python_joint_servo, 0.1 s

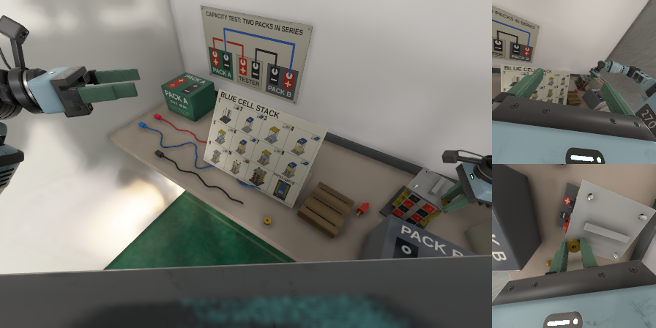R joints 96 85 -104 94 89 -72 121, 361 -564 148, 1 1 -100, 92 -39 1, 24. L joints 43 46 -10 113 -66 58 -23, 455 192 455, 32 -94 -7, -92 -33 23, 110. Torso joints 514. Base. Camera 95 -3 636, 66 -2 -75, -4 -100 0
right.servo_j([1.670, 1.488, -1.820, 1.639, 1.553, -1.265, 2.120])
right.gripper.move(0.024)
left.servo_j([0.755, 0.810, -0.174, 1.967, -1.157, 1.005, -0.401])
left.gripper.move(0.110)
torso.move(0.514)
base.move(0.000, 0.000, 0.000)

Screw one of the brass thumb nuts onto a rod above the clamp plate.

right.servo_j([1.643, 1.490, -1.791, 1.644, 1.544, -1.265, 2.570])
right.gripper.move(0.020)
base.move(0.000, 0.000, 0.001)
